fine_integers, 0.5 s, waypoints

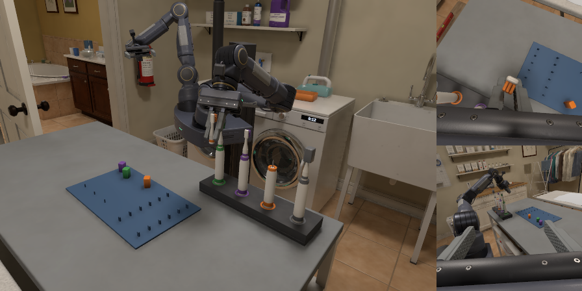R 315 -117 335, -5 100 -7, 100 5 -8, 110. L 259 716 227, 40 44 -81, 75 -66 1, 13. Base. Camera 508 1372 502, -35 -85 -40, -93 36 3
31547,-11659,33455,-12619,-12251,-10772,11000,25879,71584,22689,-25256,-11385,-8293,1319,0,0,0

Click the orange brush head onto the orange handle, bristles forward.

31531,-11674,33427,-12618,-12244,-10784,11000,13113,77003,23945,-25198,-11493,-8254,8,0,0,1
